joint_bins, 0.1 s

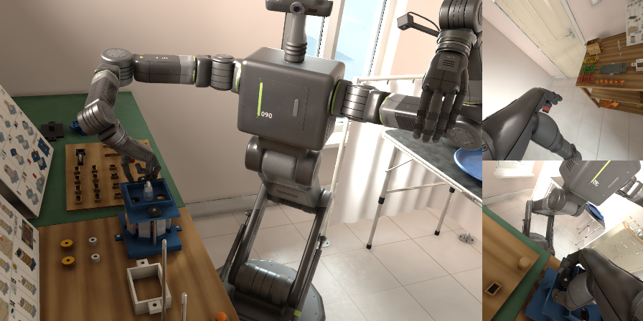R joints 98 57 -101 88 129 -93 -106, 403 -285 133, 0 0 -100, -71 70 0, 33, tips 15 25 124, 23 70 126, 7 75 126, -10 40 66, -21 39 60. L joints 110 62 -47 91 80 -115 24, 418 395 478, 0 0 -100, -100 0 0, 96, tips 15 12 123, 21 -106 124, 4 -106 125, -13 -107 122, -28 -104 102. Torso joints 275. Base. Camera 1345 381 816, -82 -32 -47, -40 91 8

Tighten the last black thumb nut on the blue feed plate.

128 130 128 133 128 130 130 83 128 127 128 128 128 128 128 128 128 128 128 128 128 128 128 128 128 128 128 128 128 128 255 128 128 128 128 128 128 128 128 128 128 128 128 128 128 128 128 128 128 128
